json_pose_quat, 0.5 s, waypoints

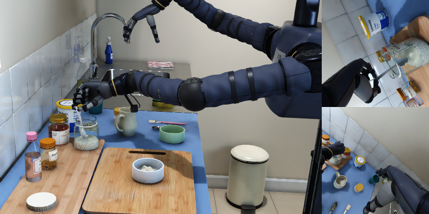R 572 -272 347, 0 0 -100, 100 0 0, 96, tips 15 -12 123, 21 106 124, 4 106 125, -13 107 122, -28 104 102. L 765 29 156, 59 73 -34, -76 65 8, 0, tips 18 -35 107, 19 -55 108, 6 -45 63, -10 -43 56, -22 -41 51. Camera 465 1386 631, 1 -95 -32, -100 -3 4
{"right": {"position": [0.572, -0.272, 0.347], "rotation": [0.001, -0.707, -0.707, 0.000], "gripper": 0.096, "thumb": [0.015, -0.012, 0.123], "index": [0.021, 0.106, 0.124], "middle": [0.004, 0.106, 0.125], "ring": [-0.013, 0.107, 0.122], "little": [-0.028, 0.104, 0.102]}, "left": {"position": [0.765, 0.029, 0.156], "rotation": [0.508, -0.320, 0.753, 0.268], "gripper": 0.000, "thumb": [0.018, -0.035, 0.107], "index": [0.019, -0.055, 0.108], "middle": [0.006, -0.045, 0.063], "ring": [-0.010, -0.043, 0.056], "little": [-0.022, -0.041, 0.051]}}

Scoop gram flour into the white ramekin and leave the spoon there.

{"left": {"position": [0.762, 0.026, 0.131], "rotation": [0.497, -0.325, 0.761, 0.261], "thumb": [0.017, -0.039, 0.105], "index": [0.020, -0.050, 0.105], "middle": [0.006, -0.044, 0.064], "ring": [-0.010, -0.042, 0.057], "little": [-0.021, -0.041, 0.052]}}
